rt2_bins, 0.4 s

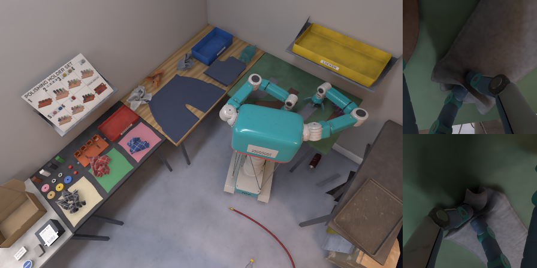R 440 -336 814, 0 0 -100, -91 41 0, 1, tips 0 -5 123, 83 0 119, 0 9 123, -84 0 117. L 287 -126 814, 1 0 -100, 13 -99 0, 1, tips 0 4 124, 84 0 118, 0 -10 124, -86 0 117. Base. Camera -734 123 2350, 41 19 -89, 28 -96 -8

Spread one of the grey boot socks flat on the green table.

0 128 128 131 128 128 128 255 128 128 128 126 128 129 128 128 128 131 128 130 128 128 131 128 128 128 255 128 128 128 123 128 130 128 128 128 128 128 128 128 128 128
